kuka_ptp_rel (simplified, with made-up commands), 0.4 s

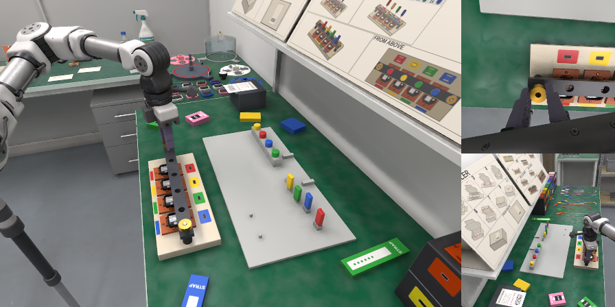R joints -78 106 81 124 72 88 -62, 619 89 85, 1 0 -100, 26 -96 0, 23. Torso joints 573. Base. Camera 601 -566 506, 23 77 -59, 95 -30 -2

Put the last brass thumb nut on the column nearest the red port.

PTP_REL {A1 0.17, A2 -0.41, A3 0.92, A4 0.18, A5 0.82, A6 -0.52, A7 -0.12}
GRIP(13.9)
